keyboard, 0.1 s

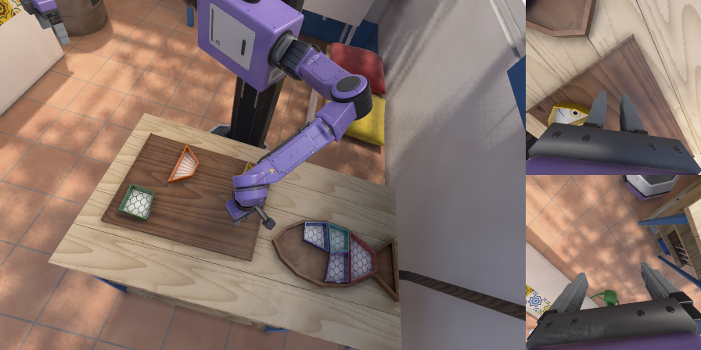R -575 657 864, 0 100 0, 77 0 -63, 94. L 80 778 308, 1 100 0, -83 1 -55, 26. Base. Camera 879, 16 85 51, 98 -19 0

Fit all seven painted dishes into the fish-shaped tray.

L> a23 r1 w4 e3 j1
